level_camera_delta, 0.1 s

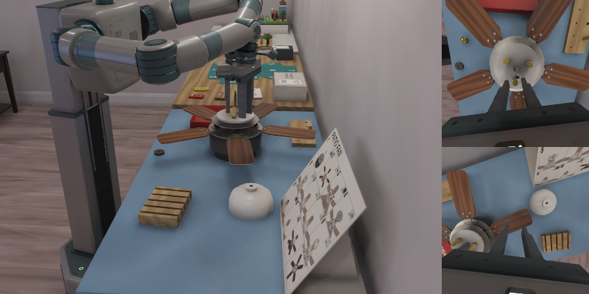R 73 513 1341, 0 100 0, -49 0 -87, 35. L 42 567 1539, -1 100 0, 99 1 10, 34. Base. Camera 771, -1 43 90, 100 1 0

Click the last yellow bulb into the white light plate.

R500500500 L500508500500500500500 B500500500
